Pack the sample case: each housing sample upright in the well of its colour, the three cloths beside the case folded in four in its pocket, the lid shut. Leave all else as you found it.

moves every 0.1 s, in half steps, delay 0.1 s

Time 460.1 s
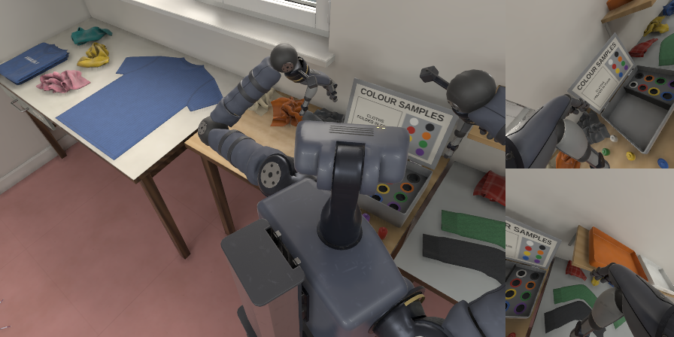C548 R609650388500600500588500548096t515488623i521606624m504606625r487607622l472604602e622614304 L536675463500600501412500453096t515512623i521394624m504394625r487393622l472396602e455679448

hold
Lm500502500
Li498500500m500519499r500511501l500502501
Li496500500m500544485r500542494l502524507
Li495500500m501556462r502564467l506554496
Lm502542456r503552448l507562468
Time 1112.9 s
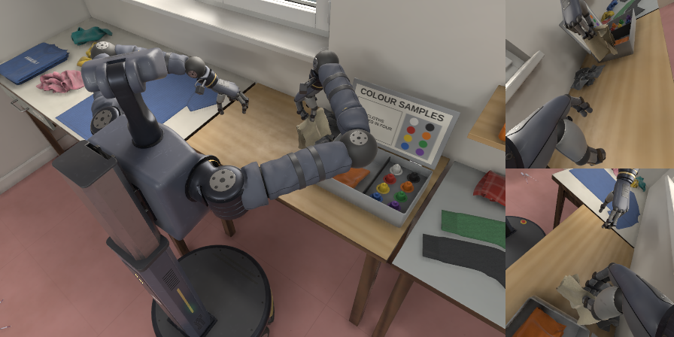C548 R535700476524595479428532562001t516542622i523558625m507557624r490543556l478542551e551658396 L464715515500600500400500499067t515494624i524411625m506412625r490460566l479461560e363649525

R539500474 L531498491501508499500i500501500r500500501
R539500474497500497500 L531498491501508499500
R538500473496500496500 L531500491500506500500t500499500m500501500
R538500473496500496500 L534500491500506500500
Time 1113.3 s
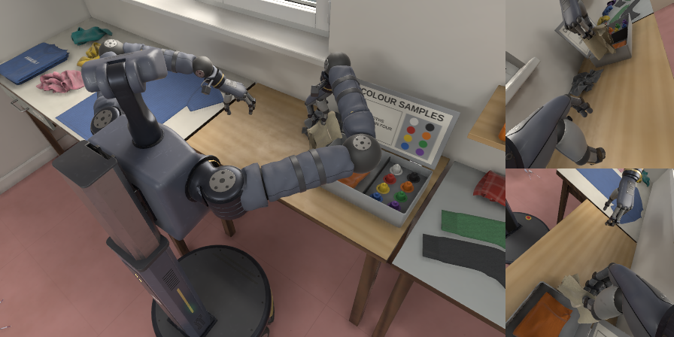C548 R542700472526594477429534561001t516542622i523558625m507557624r490543556l478542551e552658393 L470715514500600500400500505068t515494624i524412625m506412625r490460566l479461559e368649526

R539502474497500494500 L534502491500506500500i500501500
R539504474497500494500 L534502491500508500500m500501500
R539504474496500496500 L535500490500508500500e537498503
R538506473496500496500 L535502490500506500500t500495500i500503500m500503500r500500499e538494501
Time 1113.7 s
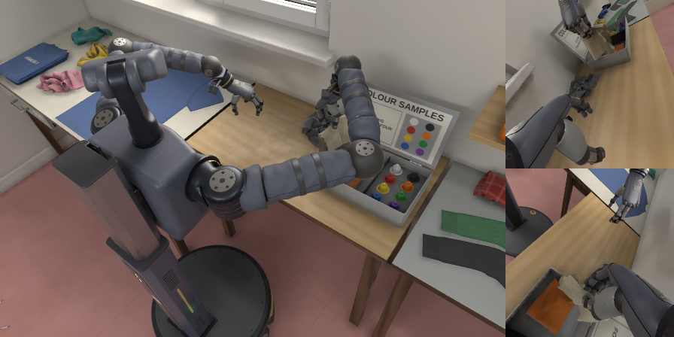C548 R552701465529592475430539560001t516542622i523558625m507557624r490543556l478542551e553658388 L478715511500600500401500510066t515494624i524413625m506413625r490460566l479461559e378649527

R538506473496500496500 L534502491500506500500t500499500i500501500m500501500
R537508471496500496500 L532504493501506499500t500495500i500503500m500503500
R537508471 L531502494501506499500t500501500i500501500m500501500l500500501
R535508473497500497500 L528502494500506500500
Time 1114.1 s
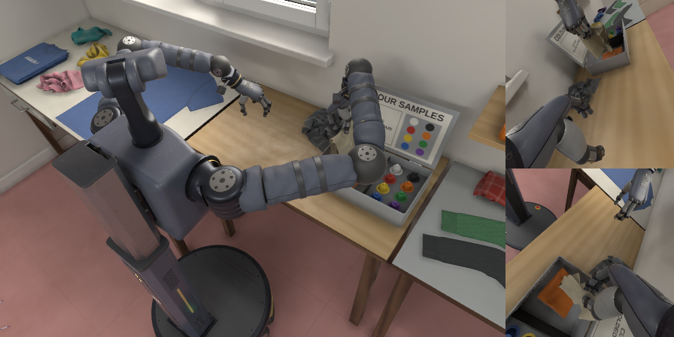C548 R559702460532591472431542559001t516542622i523558625m507557624r490543556l478542551e553659385 L484716510500600500401500514061t515491624i524415625m506415625r490460566l479461559e384649528

R534510474497500494500 L523502494499506499500t500501500
R531516474497500494500e501500484 L520504497499506499500
R529520476497500497500e500500480 L520504497500506500500
R528522477497500497500 L517504497
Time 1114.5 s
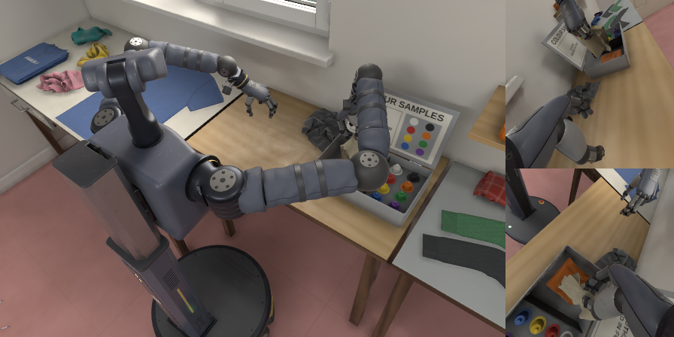C548 R566705454534589471432545558001t516542622i523558625m507557624r490543556l478542551e553659381 L489716509500600500402500519061t515491624i524416625m506415625r490460566l479461560e389651528

R524522479 L513504498500502500500
R514516486i499491497 L508502500
R508510491499500499500 L503502500500502500500
hold
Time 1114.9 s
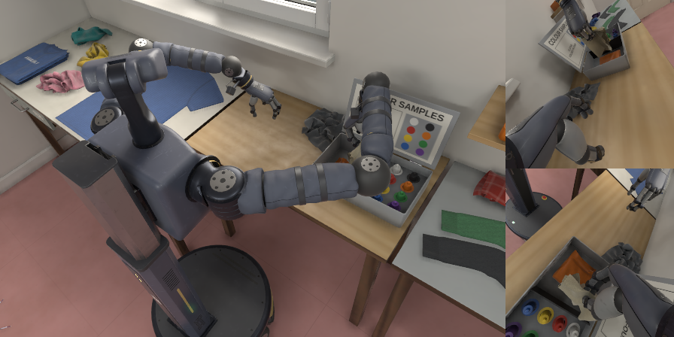C548 R571709450535588469433547558001t517542622i523558625m507557624r490543556l478542551e553661378 L493717508500600500402500521061t515491624i524416625m506415625r490460566l479461560e392652527

hold
Rt501515494
hold
hold
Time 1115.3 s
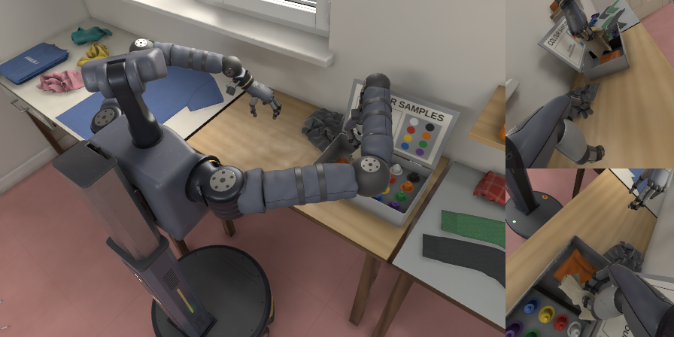C548 R572710449536588469433547557001t517541622i524557625m507557624r490543556l478542551e553661378 L493717508500600500402500522061t515491624i524416625m506415625r490460566l479461560e393652527

hold
hold
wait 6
R500502500
R499506501
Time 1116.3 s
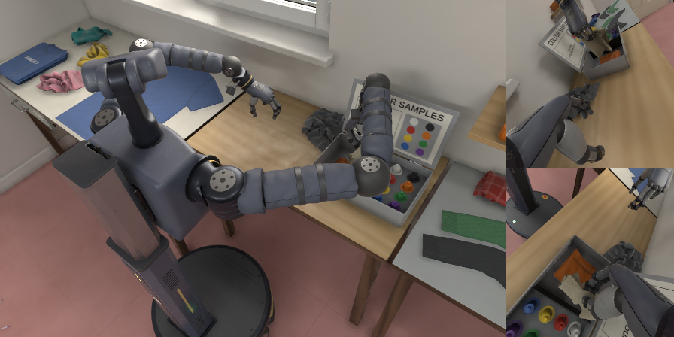C548 R572710450536588469433547557001t517541622i524557625m507557624r490543556l478542551e553661378 L492717509500600500402500522061t515491624i524416625m506415625r490460566l479461560e393652527

R497510500
R497514500
R500514500
R501510499
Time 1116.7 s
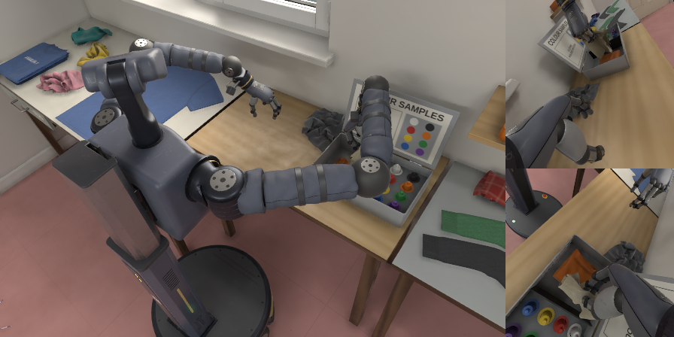C548 R571712450536588469433547557001t517541622i524557625m507557624r490543556l478542551e553661378 L492717509500600500402500522061t515491624i524416625m506415625r490460566l479461560e393652527

R504506496
R510504490
R515502487
R517502486
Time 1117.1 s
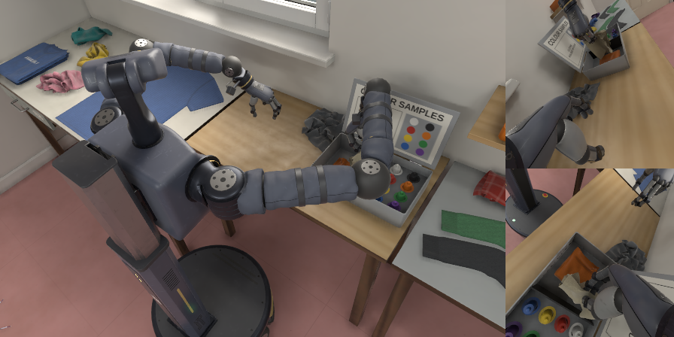C548 R573713448536588469433547557001t517541622i524557625m507557624r490543556l478542551e553662377 L492717509500600500402500522061t515491624i524416625m506415625r490460566l479461560e393652527

R517502486
R515500484
R515500484
R517500486
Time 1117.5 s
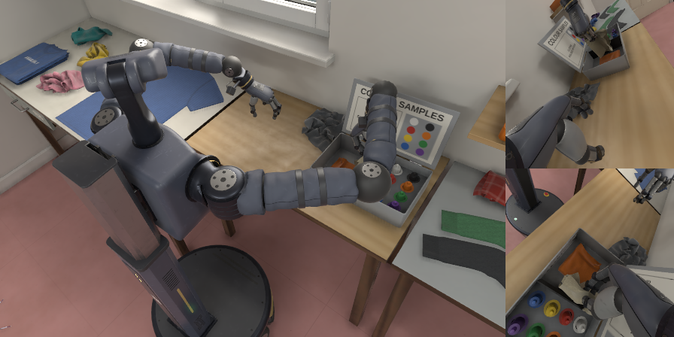C548 R577714445536588469433547557001t517541622i524557625m507557624r490543556l478542551e553663375 L493717509500600500402500522061t515491624i524416625m506415625r490460566l479461560e393652527

R513502490
R506504494
R499508501
R494510506
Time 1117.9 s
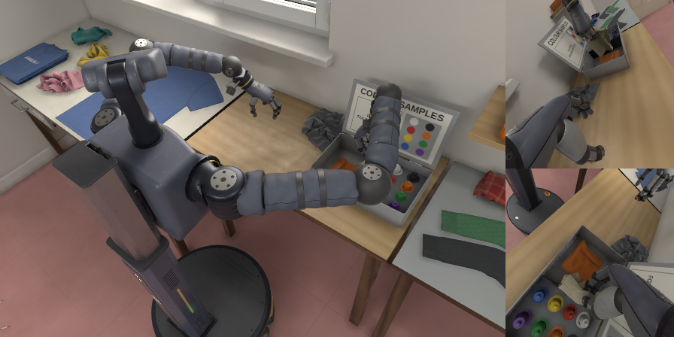C548 R579715443536588469433547557001t517541622i524557625m507557624r490543556l478542551e553663374 L493717508500600500402500522061t515491624i524416625m506415625r490460566l479461560e393652527

R489508509
R487506510
R486502511
R486500511
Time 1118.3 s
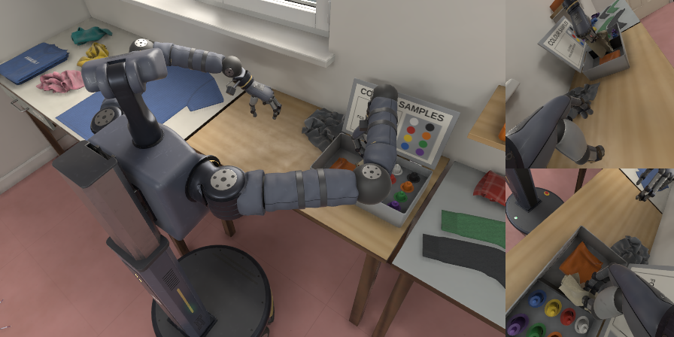C548 R577716445536588469433547557001t517541622i524557625m507557624r490543556l478542551e553664375 L493717508500600500402500522061t515491624i524416625m506415625r490460566l479461560e393652527

R485500513
R485502513
R485500513
R485500513e500492511
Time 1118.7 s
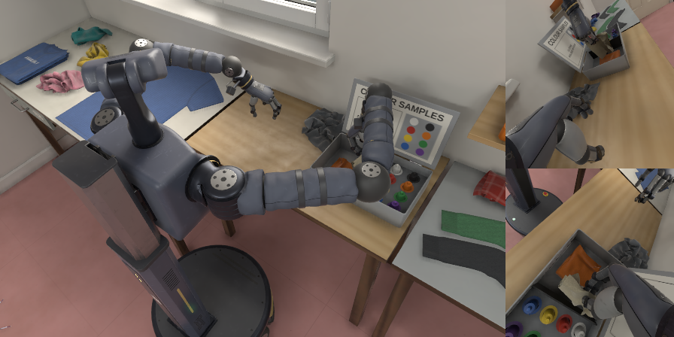C548 R573716448536588469433547557001t517541622i524557625m507557624r490543556l478542551e554664377 L493717509500600500402500522061t515491624i524416625m506415625r490460566l479461560e393652527

R485500513
R486500511501500501500
R486500511
R486502511
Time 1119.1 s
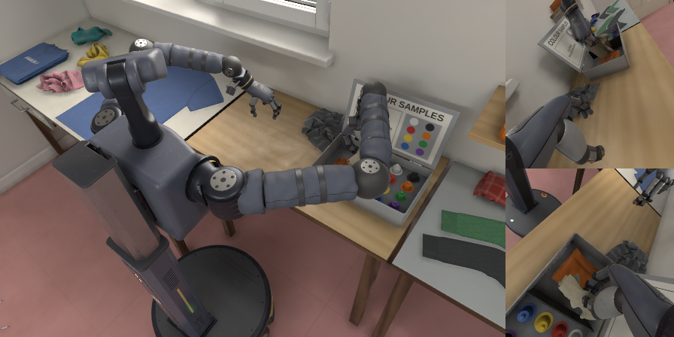C548 R570717451535588469433547557001t517541622i524557625m507557624r490543556l478542551e553663378 L492717508500600500402500522061t515491624i524416625m506415625r490460566l479461560e393652527

R486500511501500501500
R486500511 L500500500
R487500510
R490500510
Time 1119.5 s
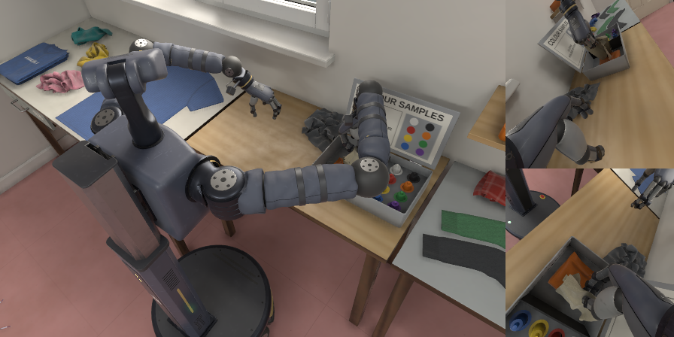C548 R567717453535589470433546558001t517541622i524557625m507557624r490543556l478542551e553663379 L493717509500600500402500522061t515491624i524416625m506415625r490460566l479461560e393652527

R493500507
R496500504
R497500500
hold
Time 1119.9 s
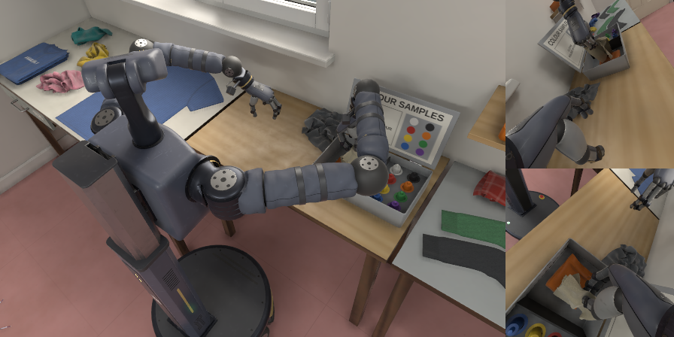C548 R566717454535589470433546558001t517541622i524557625m507557624r490543556l478542551e553663381 L493717509500600500402500522061t515491624i524416625m506415625r490460566l479461560e393652527

hold
R500500500
hold
hold
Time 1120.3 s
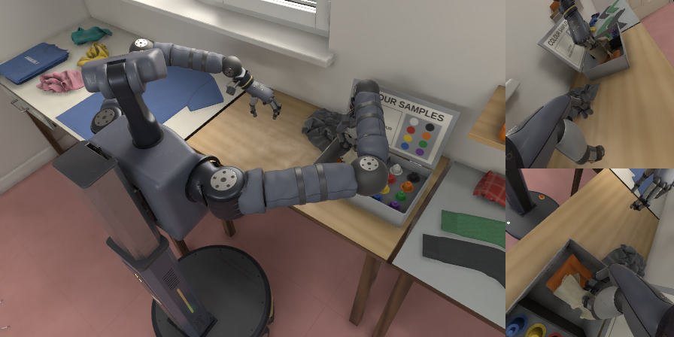C548 R566717454535589470433546558001t517541622i524557625m507557624r490543556l478542551e553663381 L493717508500600500402500522061t515491624i524416625m506415625r490460566l479461560e393652527

hold
hold
hold
hold
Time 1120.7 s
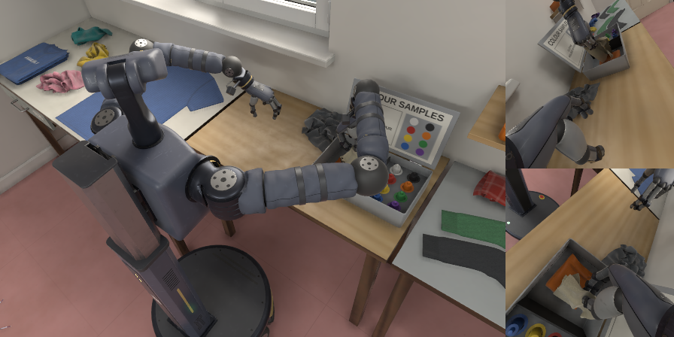C548 R566717454535589470432546558001t517541622i524557625m507557624r490543556l478542551e553663381 L493717508500600500402500522061t515491624i524416625m506415625r490460566l479461560e393652527

hold
hold
hold
hold
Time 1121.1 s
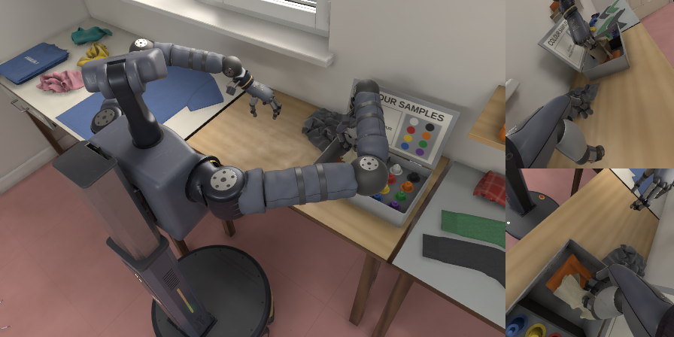C548 R566717454535589470432546558001t517541622i524557625m507557624r490543556l478542551e553663381 L493717508500600500402500522061t515491624i524416625m506415625r490460566l479461560e393652527

hold
hold
hold
R500496500
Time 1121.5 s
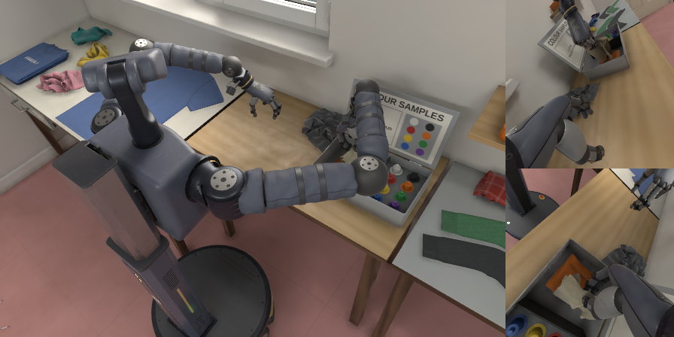C548 R566717454535589470432546558001t517541622i524557625m507557624r490543556l478542551e553663381 L493717508500600500402500522061t515491624i524416625m506415625r490460566l479461560e393652527

R499490499
R499482499501500501500
R497476497
R499470496
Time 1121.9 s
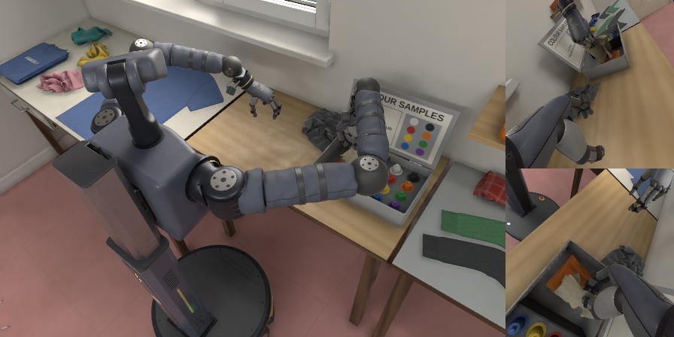C548 R566714454534589470432545558001t517541622i524557625m507557624r490543556l478542551e553663380 L493717508500600500402500522061t515491624i524416625m506415625r490460566l479461560e393652527

R496468496
R494468494501500501500
R493470493
R494474492501508501500
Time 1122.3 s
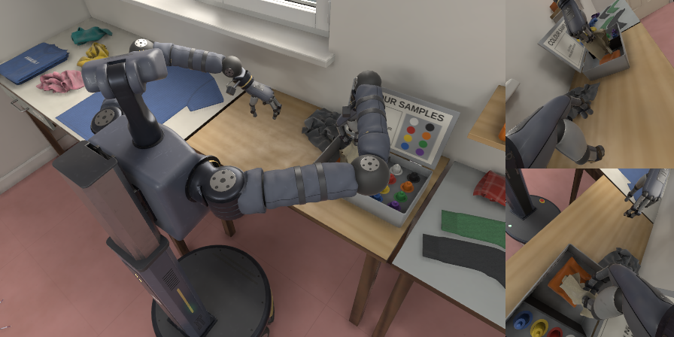C548 R565707453534590471432544558001t517541622i524557625m507557624r490543556l478542551e553661379 L493717509500600500402500522061t515491624i524416625m506415625r490460566l479461560e393652527

R493476493501516501500
R491476492503522503500
R490476490503524503500
R489478489503526503500e498486479
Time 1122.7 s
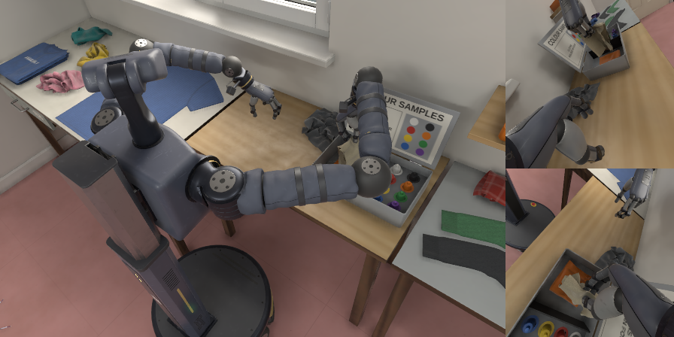C548 R563702451528591468440542568001t517541622i524557625m507557624r490543556l478542551e553659376 L493717508500600500402500522061t515491624i524416625m506415625r490460566l479461560e393652527

R487480487503526503500
R486482486503526503500
R486486486503526503500 L500500500
R486490486504526501500
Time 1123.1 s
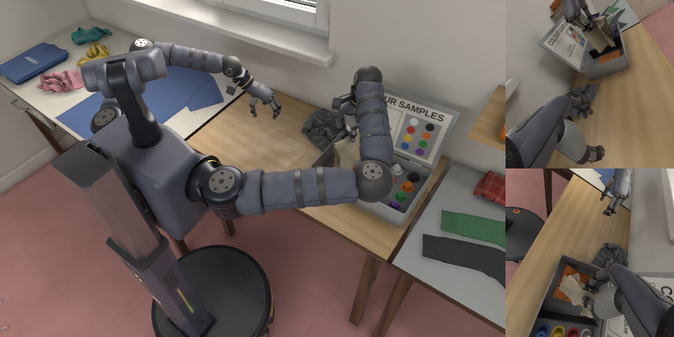C548 R560699448521592466452540578001t517542622i524557625m507557624r490543556l478542551e553658372 L493717508500600500402500522061t515491624i524416625m506415625r490460566l479461560e393652527

R486494486504526501500
R486496486504526501500
R487498485501526501500
R486500483501526501500
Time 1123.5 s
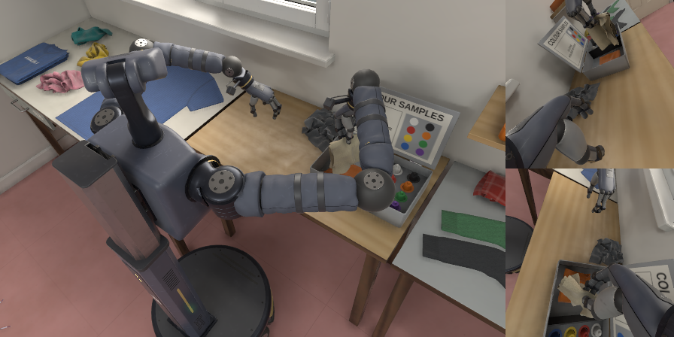C548 R557698445513593465468537587001t516542622i524557625m507557625r490543556l478542551e552658366 L493717508500600500402500522061t515491624i524416625m506415625r490460566l479461560e393652527

R484500485503526500500
R483498483503526500500
R484498482503526500500
R484500482503526500500
